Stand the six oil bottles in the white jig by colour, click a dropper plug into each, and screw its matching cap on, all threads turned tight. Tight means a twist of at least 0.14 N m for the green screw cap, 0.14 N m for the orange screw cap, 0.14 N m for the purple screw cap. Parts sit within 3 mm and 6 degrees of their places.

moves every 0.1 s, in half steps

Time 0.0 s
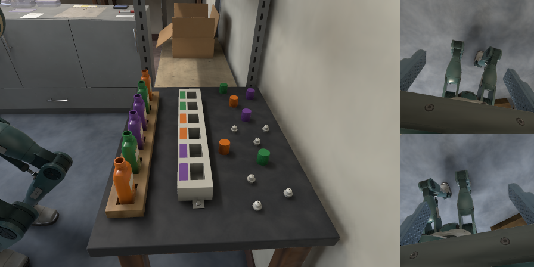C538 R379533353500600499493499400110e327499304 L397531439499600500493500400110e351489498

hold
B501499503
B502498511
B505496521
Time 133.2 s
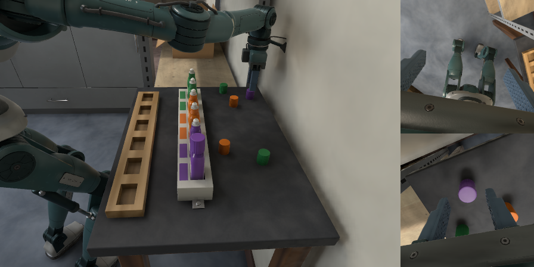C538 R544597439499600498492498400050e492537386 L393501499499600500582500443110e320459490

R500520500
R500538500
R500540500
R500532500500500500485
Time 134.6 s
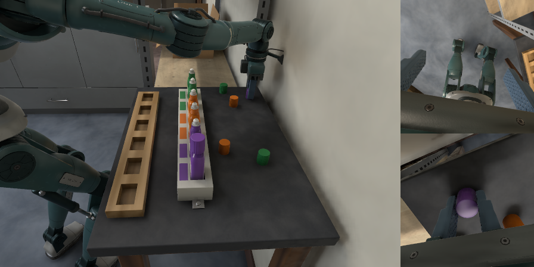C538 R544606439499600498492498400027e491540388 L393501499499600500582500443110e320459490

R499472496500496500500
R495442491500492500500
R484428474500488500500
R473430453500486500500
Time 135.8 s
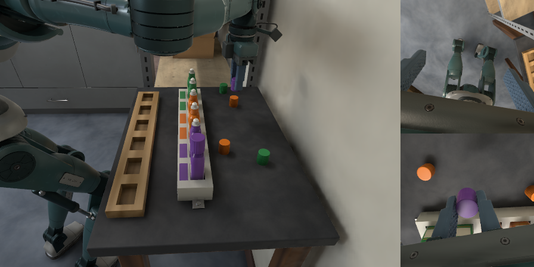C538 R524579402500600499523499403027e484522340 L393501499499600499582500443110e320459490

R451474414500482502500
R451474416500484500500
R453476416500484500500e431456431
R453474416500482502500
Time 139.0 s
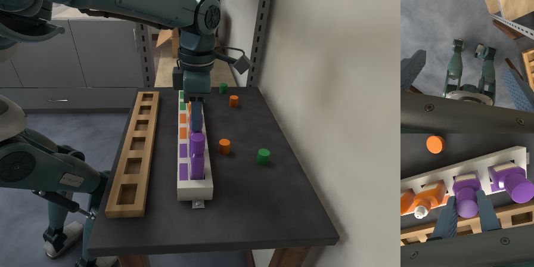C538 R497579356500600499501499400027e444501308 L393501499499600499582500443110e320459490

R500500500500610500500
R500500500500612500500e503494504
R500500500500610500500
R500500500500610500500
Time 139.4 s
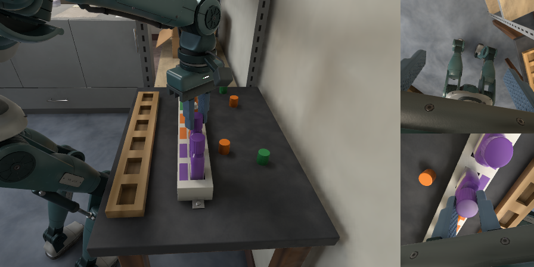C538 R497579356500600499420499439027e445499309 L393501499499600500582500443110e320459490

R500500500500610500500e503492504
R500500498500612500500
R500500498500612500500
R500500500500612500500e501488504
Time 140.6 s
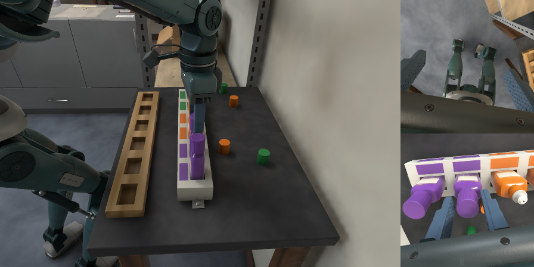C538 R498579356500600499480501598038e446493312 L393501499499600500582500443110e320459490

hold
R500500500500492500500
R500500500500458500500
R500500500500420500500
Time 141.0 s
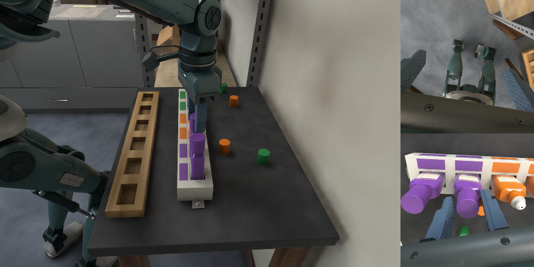C538 R497579356500600498459501591038e446493312 L393501499499600500582500443110e320459490

R498500500500402500500
R500500500500402500500e497514492
R500500500500402500500
R500500500500400500500
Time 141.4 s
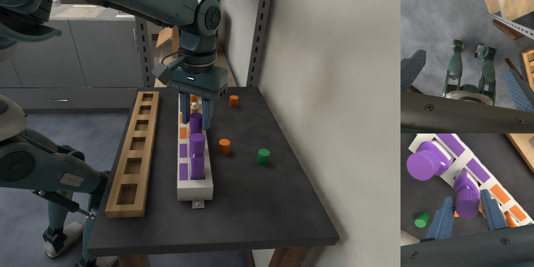C538 R497579356500600498412501548038e445496311 L393501499499600500582500443110e319459490

R500500500500400500500
R500500500500400500500e497514494
R500500500500400500500
R500500500500402502500
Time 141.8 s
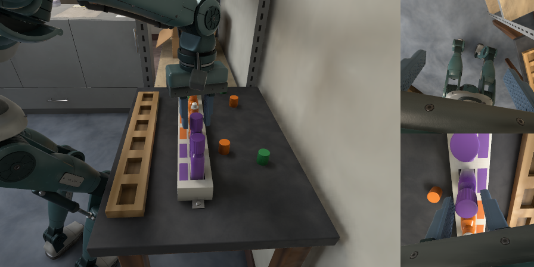C538 R497579356500600498406500466038e445498310 L393501499499600499582500443110e319459490

R500500500500400502500e499510496
R500500500500400500500
R500500500500400500500
R500500500500400500500e499512496
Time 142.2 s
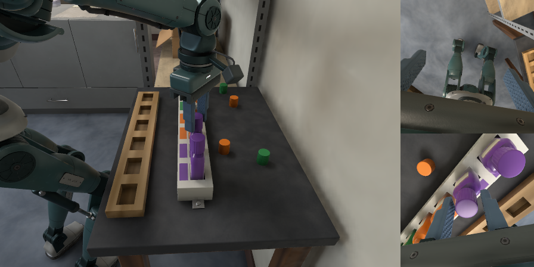C538 R497579356500600498455498411038e445499309 L393501499499600499582500443110e320459490

R500500500500400500500
R500500500500400500500
R500500500500400500500
R500500500500404500500e500510498
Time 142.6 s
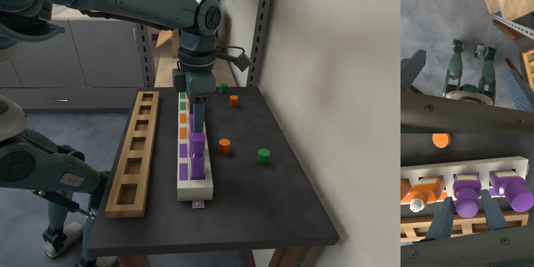C538 R497579356500600499528499404038e444501308 L393501499499600500582500443110e320459490

R500500500500424500500
R500500500500448500500
R500500500500474500500
hold
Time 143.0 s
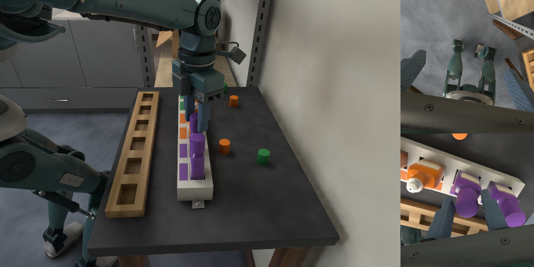C538 R497579356500600499558499418038e444502308 L393501499499600499582500443110e320459490

hold
R500500500500500500480
hold
hold
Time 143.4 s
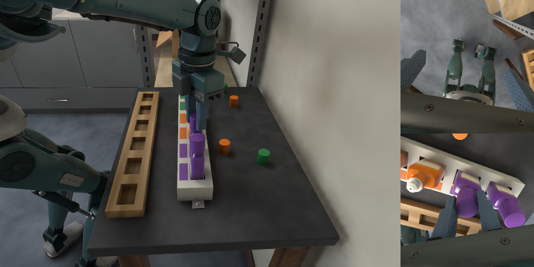C538 R497579356500600499558499419027e444502308 L393501499499600500582500443110e320459490

hold
hold
hold
R500500500500542500500
R500500500500586500500e500498500
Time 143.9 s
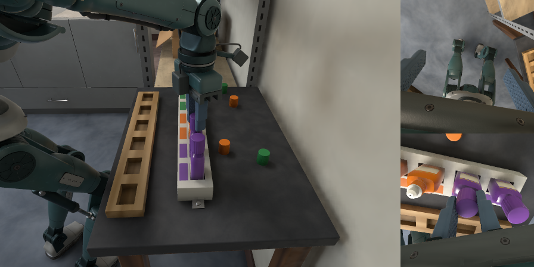C538 R497579356500600499539499408027e444502308 L393501499499600500582500443110e320459490

R500500500500600500500
R500500500500600500500
R500500500500602500500e500494502
R500500500500602500500
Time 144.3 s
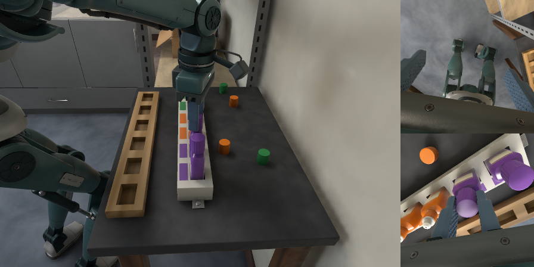C538 R497579356500600499464499407027e444501309 L393502499499600500582500443110e320459490

R500500498500602500500
R500500498500602500500e500494502
R500502498500602500500
R500502498498602500500
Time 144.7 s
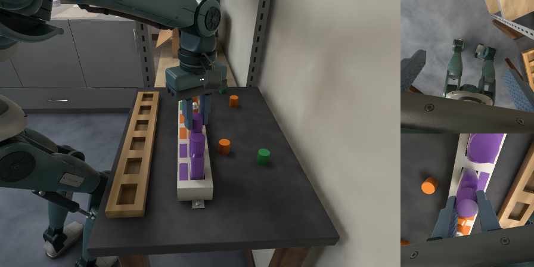C538 R497579356500600499409500458027e445499309 L393501499499600500582500443110e320459490

R500502498498600500500
R500502498498600500500e503494504
R500502498500600500500
R498502498500602500500
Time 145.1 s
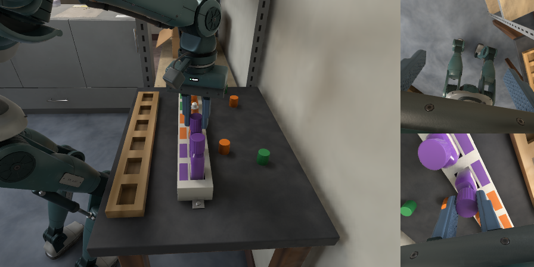C538 R498579356500600499405500532027e445497310 L393502499499600499582500443110e320459490

R498502498498602500500e503490504
R498502498498602502500
R500502498498602502500
R498502498498598502500
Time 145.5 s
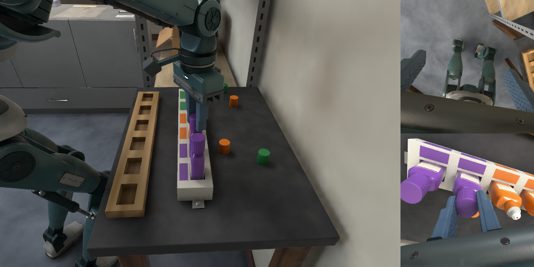C538 R498579356500600499454501589027e446494311 L393501499499600500582500443110e320459490

R498502498498576500500e503494504
R498502498500554500512
R498500498500526502500
R500500500500508502500
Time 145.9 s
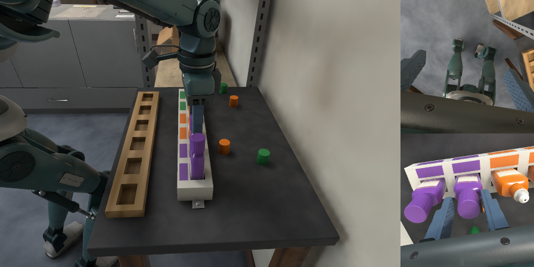C538 R497579355500600499486501599039e445493312 L393501499499600500582500443110e320459490

hold
R500500500498492500500
R500500500500456500500
R500500500500420500500
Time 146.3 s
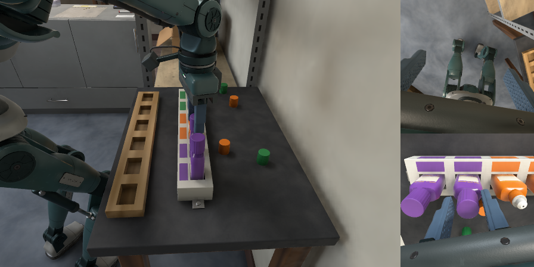C538 R497579356500600499464501593039e446493312 L393501499499600499582500443110e319459490

R500500500500402500500
R500500502500398500500e497516492
R500500502500400500500
R500500500500400500500
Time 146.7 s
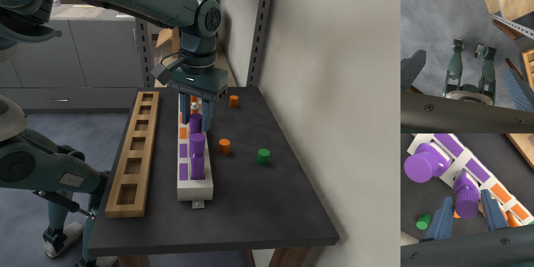C538 R497579356500600498410501543039e445496311 L393501499499600499582500443110e320459490

R500500500500400500500
R500500500500398500500e497516492
R500500500500398500500
R500500500500400502500
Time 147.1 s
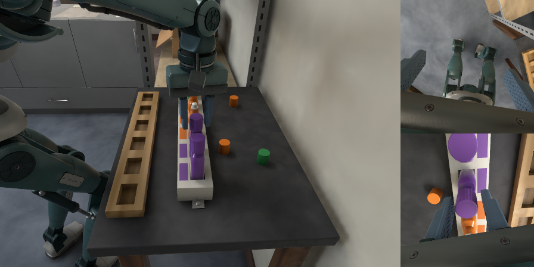C538 R497579356500600498405499468039e445498310 L393501499499600500582500443110e320459490

R500500500500400502500
R500500500502398500500
R500500500502398500500e495512495
R500500500500398500500
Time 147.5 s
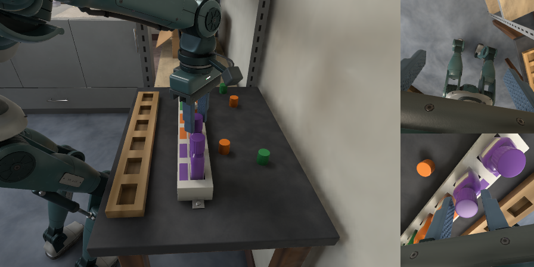C538 R497579356500600499454499411039e445500309 L393502499499600499582500443110e320459490

R500500500500398500500
R500500500500398500500e499510496
R500500500500398500500
R500500500500404500500
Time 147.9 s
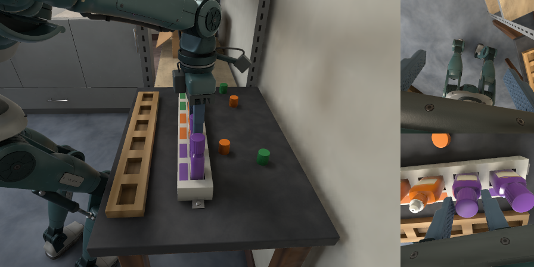C538 R497579356500600499528499404039e444502308 L393501499499600500582500443110e320459490

R500500500500422500500
R500500500500448500500
R500500500500474500500e500508498
hold
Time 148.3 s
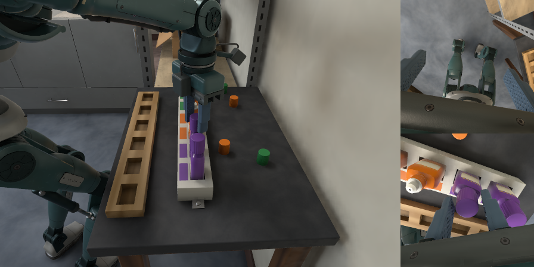C538 R497579356500600499558499418039e444503308 L393501499499600500582500443110e319459490

hold
R500500500500500500480
hold
hold
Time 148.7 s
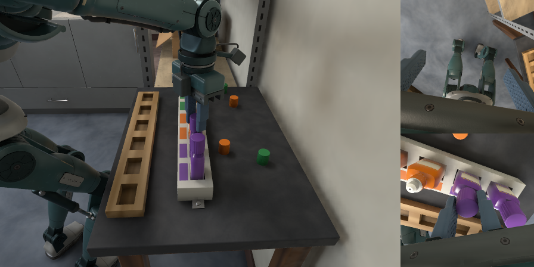C538 R497579356500600499558499419028e444503308 L393501499499600499582500443110e319459490

hold
hold
hold
R500500500500546500500
R500500500500592500490
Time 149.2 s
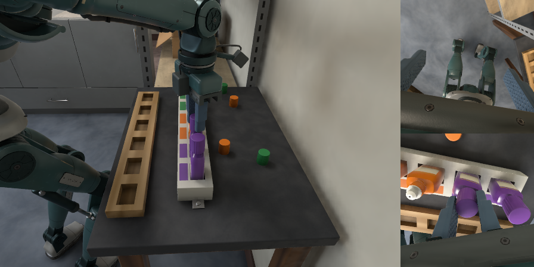C538 R497579356500600499537499407027e444502308 L393501499499600500582500443110e319459490

R500500500498606500500e500496500
R500500500498608500500
R500500498500610500500
R500500498500608500500
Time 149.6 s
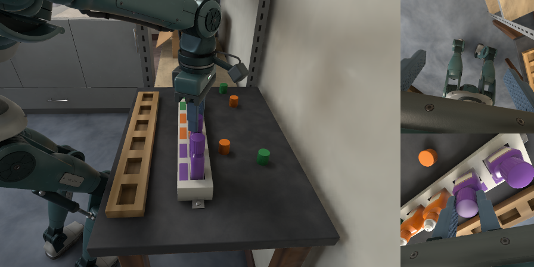C538 R497579356500600499458499409026e444501309 L393501499499600499582500443110e319459490

R500500498498608500500e503492504
R500500498498610500500
R500500498498608500500
R500500498498608502500e505494503
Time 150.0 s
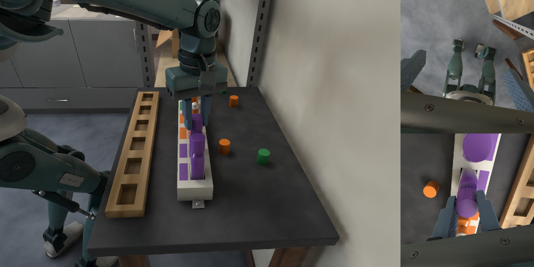C538 R498580356500600499405500469026e445498310 L393501499499600500582500443110e320459490

R500500498498610502500
R498500498498608500500
R498500498498608500500e503490506
R498500498498608502500
